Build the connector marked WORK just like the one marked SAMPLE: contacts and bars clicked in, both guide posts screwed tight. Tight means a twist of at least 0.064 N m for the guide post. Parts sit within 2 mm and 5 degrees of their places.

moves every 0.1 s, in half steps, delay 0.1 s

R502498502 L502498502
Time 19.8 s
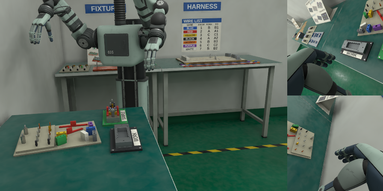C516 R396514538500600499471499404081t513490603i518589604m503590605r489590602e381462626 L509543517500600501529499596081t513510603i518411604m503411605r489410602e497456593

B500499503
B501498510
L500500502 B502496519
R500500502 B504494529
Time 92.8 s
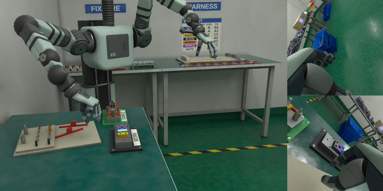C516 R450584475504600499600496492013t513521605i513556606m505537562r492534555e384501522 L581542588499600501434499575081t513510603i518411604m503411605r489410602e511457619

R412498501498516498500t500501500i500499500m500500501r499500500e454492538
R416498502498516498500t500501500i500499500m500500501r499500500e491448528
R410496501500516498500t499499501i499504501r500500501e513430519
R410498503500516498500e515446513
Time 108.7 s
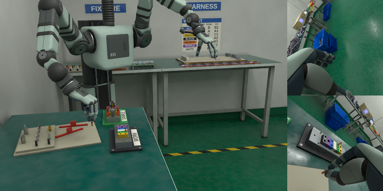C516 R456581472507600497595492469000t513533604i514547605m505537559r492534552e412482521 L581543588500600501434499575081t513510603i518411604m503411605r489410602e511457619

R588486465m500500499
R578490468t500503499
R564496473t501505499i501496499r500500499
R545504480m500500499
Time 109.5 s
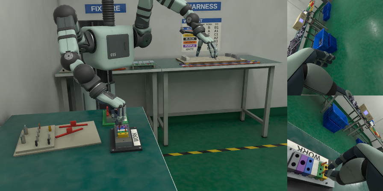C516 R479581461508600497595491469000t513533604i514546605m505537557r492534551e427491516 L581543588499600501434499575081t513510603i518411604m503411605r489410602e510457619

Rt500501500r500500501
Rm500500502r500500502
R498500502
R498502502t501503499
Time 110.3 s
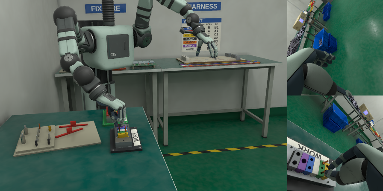C516 R479583461508600497595491469000t513533604i514547605m505537559r492534552e427493516 L581543588499600501434499575081t513510603i518411604m503411605r489410602e510457619

hold
R500500504
Rt501504499i501496499
Rt501505499m500500499r500500499
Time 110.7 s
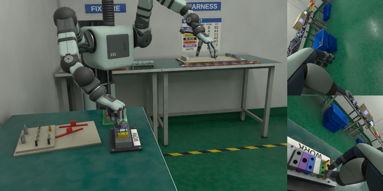C516 R479583461508600497595491469000t513532604i514546605m505537559r492534552e427493516 L581543588499600501434499575081t513510603i518411604m503411605r489410602e510457619

Rm500500498r500500498
R500500502
R500504502t500503499i500497499
R502508504t500502499
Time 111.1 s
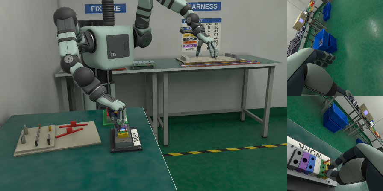C516 R479584461508600497595491469000t513533604i514546605m505537557r492534551e427493516 L581543588499600501434499575081t513510603i518411604m503411605r489410602e510457619

R502506504i500498499m500500501r500500501
R500504502t500501500i500499500
Rt500501500i501500500m500500499r500500499
Rt501500500i500501500m500500499r500500499
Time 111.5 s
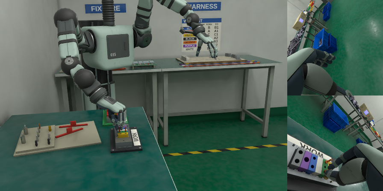C516 R479585461508600497595491469000t513532604i514546605m505537558r492534551e428495515 L581543588499600501434499575081t513510603i518411604m503411605r489410602e510457619

Rt500499500
Ri500501500
Rt500498500i500502500
Rt500496500i500504500
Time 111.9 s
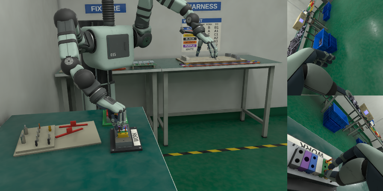C516 R479585461508600497595491469000t513531604i514547605m505537557r492534550e428495515 L581543588499600501434499575081t513510603i518411604m503411605r489410602e510457619

Ri499504500m500500502r500500502
Rt500497500r500500503
Rr500500504
Rt500499500m500500502
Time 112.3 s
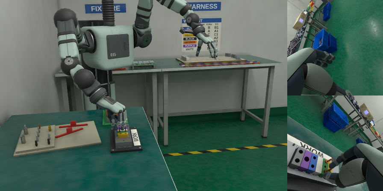C516 R479585461508600497595491469004t513528604i513551605m505537559r492534553e428495515 L581543588499600501434499575081t513510603i518411604m503411605r489410602e510457619

Rr500500502
Rm500500502
Rm500500502
hold
R500494504
R500490504m500500501
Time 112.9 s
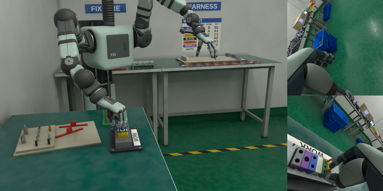C516 R479585461508600497595491469004t513527604i513551605m505537562r492534555e428495515 L581543588499600501434499575081t513510603i518411604m503411605r489410602e510457619

R500484502
R500478502
R488478507500502500500
R463488518500508500500
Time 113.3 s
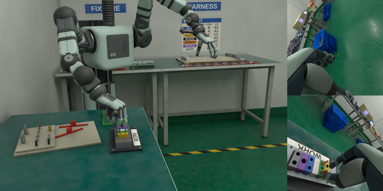C516 R479582461508600497595491469004t513527604i513551605m505537562r492534555e427493516 L581543588499600501434499575081t513510603i518411604m503411605r489410602e510457619

R435496527500512500500t500497500i500503500
R412500535500516500500
R398502541500518500500
R394502542500520500500e435470521
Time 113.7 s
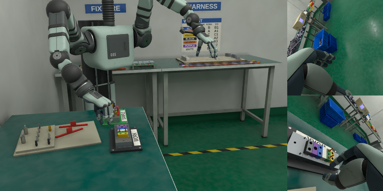C516 R464582467508600496591491460008t513525604i513554605m505537563r492534555e420486519 L581542588499600501434499575081t513510603i518411604m503411605r489410602e510457619

R394502540500520500500
R394500540500520500500
R394500542500520502500
R396502543500520502500
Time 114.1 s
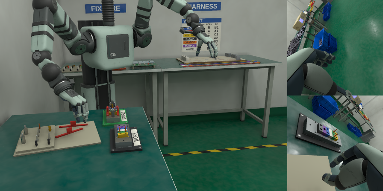C516 R441582475507600495584491447009t513524604i513554605m505537563r492534555e406480523 L581542588499600501434499575081t513510603i518411604m503411605r489410602e511457619

R396502543500520500500
R394502540500520500500e465492518
R396502541500520500500e483496509
R400502539500518502500e496502500
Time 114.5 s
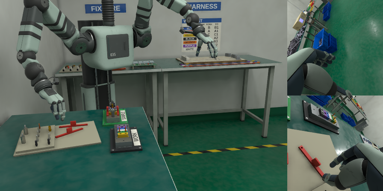C516 R418583483506600494576491435009t513524604i513554605m505537563r492534555e396477529 L581542588499600501434499575081t513510603i518411604m503411605r489410602e511457619

R410504535500516502500e488508499
R426508530500514500500e480514499
R447514523500510500500e484520493
R465518514500506502500e495522486
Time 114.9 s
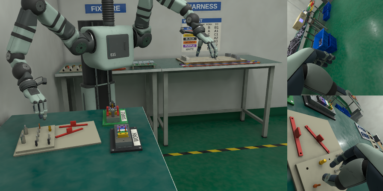C516 R401585490505600493568491427009t513524604i513554605m505537563r492534555e393478529 L581543588499600501434499575081t513510603i518411604m503411605r489410602e511457619

R484514507e499516488
R496506506e500508494
Re500504498
hold
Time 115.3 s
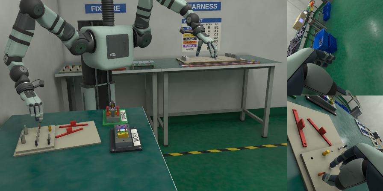C516 R397588491504600493567492426009t513524604i513554605m505537563r492534555e392482527 L581543588499600501434499575081t513510603i518411604m503411605r489410602e511457618

R500498502
R500504502
R500514500
R498520500500500498500
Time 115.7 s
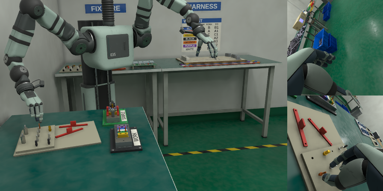C516 R397588491504600493567492426009t513524604i513554605m505537563r492534555e392482527 L581542588499600501434499575081t513510603i518411604m503411605r489410602e511457619

R498518502
R500512504
hold
hold
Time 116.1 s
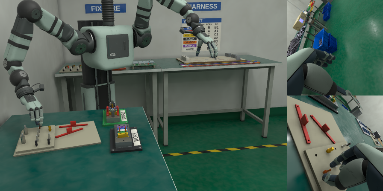C516 R397592491505600493567491426009t513524604i513554605m505537563r492534555e390485526 L581542588500600501434499575081t513510603i518411604m503411605r489410602e511457618

hold
Rt500504500i500497500
Rt500505500i500495500
Rt500505500i500495500
R500498502t500505500i500495500
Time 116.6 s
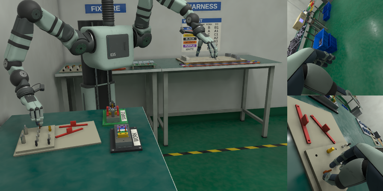C516 R397592491505600493567491426005t513527604i513552606m505537563r492534555e390485526 L581543588499600501434499575081t513510603i518411604m503411605r489410602e511457619

Rt500503499i500496499m500500499
Rt500505498i501495498m500500497r500500498
Rt499500500i500499500m500499500r500500501
Rt500503499i500497499m500499500r500499500
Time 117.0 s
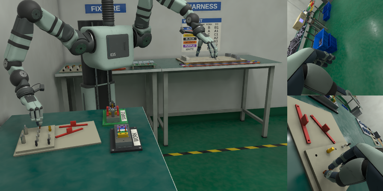C516 R397592491505600493567491426000t513532604i514546605m505537562r492534555e390485526 L581543588499600501434499575081t513510603i518411604m503411605r489410602e511457619

Rm500500498r500500499
Ri501496499m500500497
Rr500500497
Rm500500498
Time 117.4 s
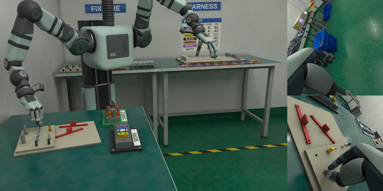C516 R397592491505600493567491426000t513532604i514546605m505537560r492534554e390485526 L581542588499600501434499575081t513510603i518411604m503411605r489410602e511457618

Rm500500498r500500498
Rr500501498
Ri500498499
R500496502
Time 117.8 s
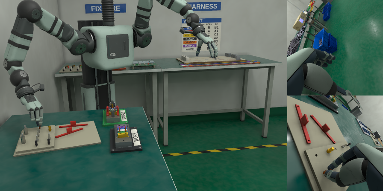C516 R397592491505600493567491426000t513532604i514545605m505536557r492534551e390485526 L581542588499600501434499575081t513510603i518411604m503411605r489410602e511457619

R500494502
R500488502
R500484502
R510476501
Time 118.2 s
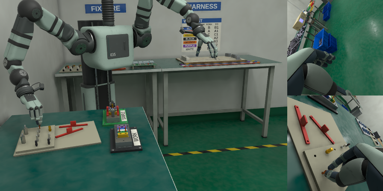C516 R397591491505600493567491426000t513532604i514545605m505536557r492535550e390485526 L581542588499600501434499575081t513510603i518411604m503411605r489410602e511457619

R526466493
R553462485
R579466474
R598474469
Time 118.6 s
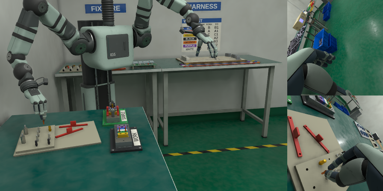C516 R405584488505600493567491426000t513532604i514545605m505536557r492535550e396479527 L581542588500600501434499575081t513510603i518411604m503411605r489410602e511457619

R604476465
R606478466
R604478467500500500500
R604478467
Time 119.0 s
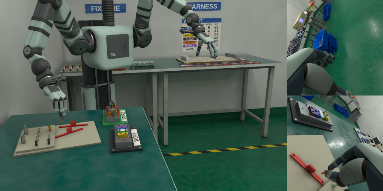C516 R427580480505600493567491426000t513532604i514545605m505536557r492535550e411474527 L581543588499600501434499575081t513510603i518411604m503411605r489410602e511457618

R604476465
R606478466500500500500
R606478466
R604478465
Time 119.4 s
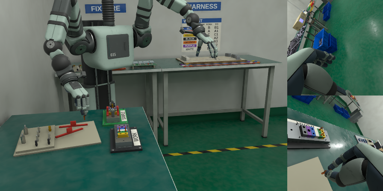C516 R449575473505600493567491426000t513532604i514545605m505536557r492535550e426472529 L581543588500600501434499575081t513510603i518411604m503411605r489410602e510457619

R602478465
R602484467
R598496469
R579514474
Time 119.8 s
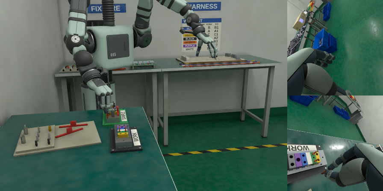C516 R474572464506600493567491426000t513532604i514545605m505536557r492535550e442475530 L581543588499600501434499575081t513510603i518411604m503411605r489410602e510457619

R551536483
R526544491
R508538496
R502522500
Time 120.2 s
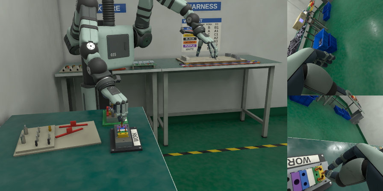C516 R482579461506600493567491426000t513532604i514545605m505536557r492535550e446481528 L581543588499600501434499575081t513510603i518411604m503411605r489410602e510457619

hold
hold
R498498502
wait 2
R500502502
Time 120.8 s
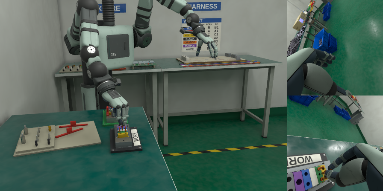C516 R482581461506600493567491426000t513532604i514545605m505536557r492535550e447484526 L581543588499600500434499575081t513510603i518411604m503411605r489410602e510457619

R500506502
R500506502
R498504502
R498504502
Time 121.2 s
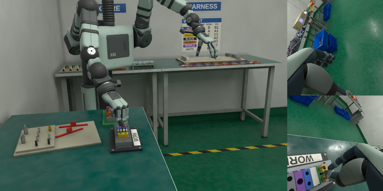C516 R482582461506600493567491426000t513532604i514545605m505536557r492535550e447485526 L581543588499600501434499575081t513510603i518411604m503411605r489410602e510457619

R500504504
hold
hold
hold
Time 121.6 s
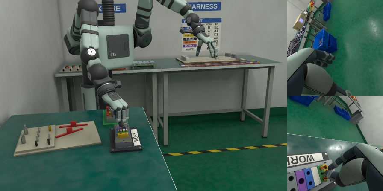C516 R482583461506600493567491426000t513532603i514545605m505536557r492535550e447485526 L581543588499600500434499575081t513510603i518411604m503411605r489410602e510457619

R498498500
R498494502
R498490502
R500490502
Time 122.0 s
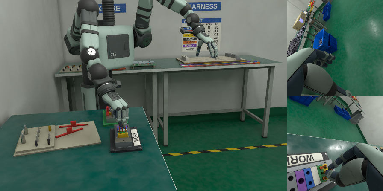C516 R482583461506600493567491426000t513532603i514545605m505536557r492535550e447485526 L581543588499600501434499575081t513510603i518411604m503411605r489410602e510457619

hold
hold
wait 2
R502500504
R502502504
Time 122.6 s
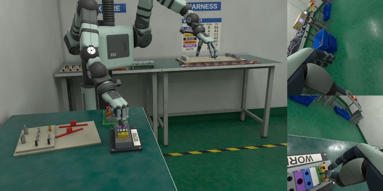C516 R482582461506600493567491426000t513532603i514545605m505536557r492535550e447484526 L581543588499600501434499575081t513510603i518411604m503411605r489410602e510457619

R500504502
R498504502
R498504502
hold
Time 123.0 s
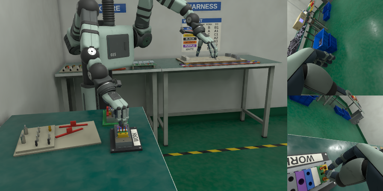C516 R482583461506600493567491426000t513532603i514545605m505536557r492535550e447485526 L581543588499600501434499575081t513510603i518411604m503411605r489410602e510457619

hold
R500498502
hold
hold
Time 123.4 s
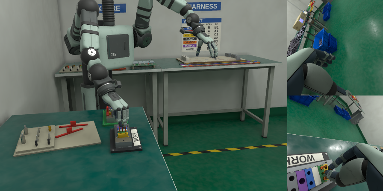C516 R482583461506600493567491426000t513532603i514545605m505536557r492535550e447485526 L581543588499600501434499575081t513510603i518411604m503411605r489410602e510457619

R500502502
R498506502
R498508502
R498506502t501502500
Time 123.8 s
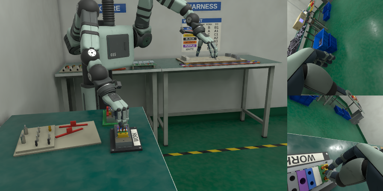C516 R482584461506600493567491426000t513532603i514545605m505536557r492535550e447486525 L581543588499600501434499575081t513510603i518411604m503411605r489410602e510457619

Rt500501500i500499500
Rt500499500i500501500
hold
Rt500499500i500501500
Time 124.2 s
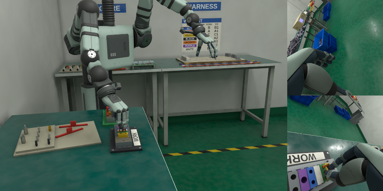C516 R482585461506600493567491426000t513531604i514546605m505536557r492535550e448486525 L581543588499600501434499575081t513510603i518411604m503411605r489410602e510457619

Rt500499500i500502500
Rt500498500
Ri500503500m500500501r500500501
Rt500498500i499503500m500500502r500499503
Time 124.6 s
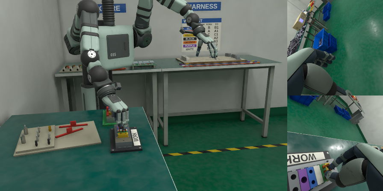C516 R482585461506600493567491426000t513530604i514547605m505536557r492535550e448486525 L581543588499600501434499575081t513510603i518411604m503411605r489410602e510457619

Rt500498501i499503501m500500504r500499504
hold
Rr500500502
Rt500499500i500501500m500500502
